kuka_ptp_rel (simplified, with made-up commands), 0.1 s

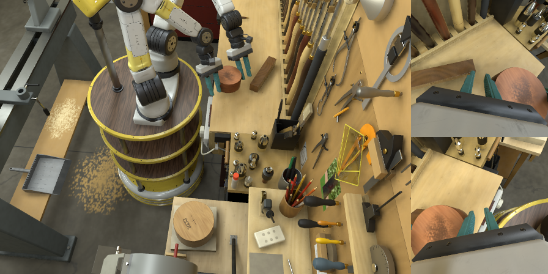R joints 60 -24 92 142 -14 39 94, 362 -66 193, 27 -34 -90, -79 -62 0, 27. L joints 67 33 88 135 -54 27 5, 500 40 197, 34 -43 -83, -79 -61 -1, 27. Camera 407 -1052 1335, -5 54 -84, 100 9 0

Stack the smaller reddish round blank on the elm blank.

R: PTP_REL {A1 -3.48, A2 0.69, A3 -6.55, A4 0.64, A5 -1.57, A6 0.88, A7 -1.52}
R: GRIP(30.2)
L: PTP_REL {A1 -4.73, A2 -0.46, A3 -1.01, A4 -1.55, A5 -0.06, A6 0.90, A7 2.47}
L: GRIP(30.0)
